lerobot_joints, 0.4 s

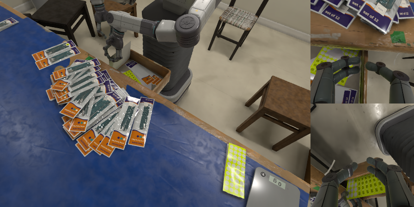R joints -8 21 -4 144 33 -109 -130, 371 -256 774, 11 26 -96, -93 38 0, 21, tips 0 -19 146, 12 18 147, -12 19 147. L joints 83 9 -96 93 -139 76 4, 512 -109 753, 50 -10 -86, 0 -99 12, 10, tips 0 15 130, 12 -12 130, -12 -12 130. Torso joints 198. Camera 1007 507 1474, -47 -27 -84, -57 82 5
{"right_j1.pos": -8.1, "right_j2.pos": 20.7, "right_j3.pos": -4.2, "right_j4.pos": 144.2, "right_j5.pos": 33.1, "right_j6.pos": -109.0, "right_j7.pos": -130.2, "right_grip.pos": 16, "right_thumb_x.pos": 0.0, "right_thumb_y.pos": -19.4, "right_thumb_z.pos": 145.9, "right_index_x.pos": 11.5, "right_index_y.pos": 18.2, "right_index_z.pos": 146.8, "right_middle_x.pos": -11.5, "right_middle_y.pos": 18.6, "right_middle_z.pos": 146.9, "left_j1.pos": 82.8, "left_j2.pos": 8.9, "left_j3.pos": -96.1, "left_j4.pos": 92.8, "left_j5.pos": -138.6, "left_j6.pos": 75.6, "left_j7.pos": 3.8, "left_grip.pos": 8, "left_thumb_x.pos": 0.0, "left_thumb_y.pos": 15.2, "left_thumb_z.pos": 129.6, "left_index_x.pos": 11.5, "left_index_y.pos": -11.7, "left_index_z.pos": 130.4, "left_middle_x.pos": -11.5, "left_middle_y.pos": -12.0, "left_middle_z.pos": 130.3, "t1.pos": 198.3}

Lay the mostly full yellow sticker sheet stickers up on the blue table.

{"right_j1.pos": -8.1, "right_j2.pos": 20.7, "right_j3.pos": -4.2, "right_j4.pos": 144.2, "right_j5.pos": 33.1, "right_j6.pos": -109.0, "right_j7.pos": -130.2, "right_grip.pos": 17, "right_thumb_x.pos": 0.0, "right_thumb_y.pos": -19.4, "right_thumb_z.pos": 145.9, "right_index_x.pos": 11.5, "right_index_y.pos": 18.1, "right_index_z.pos": 146.8, "right_middle_x.pos": -11.5, "right_middle_y.pos": 18.7, "right_middle_z.pos": 146.8, "left_j1.pos": 83.0, "left_j2.pos": 8.5, "left_j3.pos": -96.3, "left_j4.pos": 92.8, "left_j5.pos": -138.7, "left_j6.pos": 76.3, "left_j7.pos": 3.8, "left_grip.pos": 0, "left_thumb_x.pos": 0.0, "left_thumb_y.pos": 8.9, "left_thumb_z.pos": 129.6, "left_index_x.pos": 11.5, "left_index_y.pos": -4.2, "left_index_z.pos": 130.4, "left_middle_x.pos": -11.5, "left_middle_y.pos": -4.6, "left_middle_z.pos": 130.3, "t1.pos": 198.3}
